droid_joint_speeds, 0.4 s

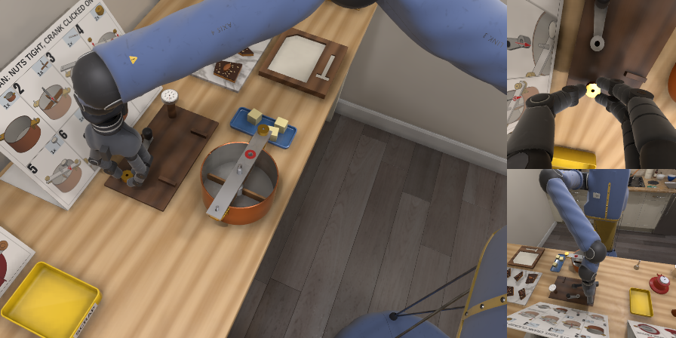R joints 109 -5 -128 61 -63 35 -42, 931 122 54, -1 1 -100, -94 -35 0, 14, tips 0 -20 176, 15 17 178, -15 17 178. Torso joints 655. Camera 467 454 901, 22 -50 -84, -86 -50 7

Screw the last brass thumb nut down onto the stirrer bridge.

[0.01, 0.00, 0.00, 0.00, -0.01, 0.01, -0.01, 1.00, 0.000, 0.000, 0.000, 0.000, 0.000, 0.000, 0.000, 0.000, 0.000, 0.000]
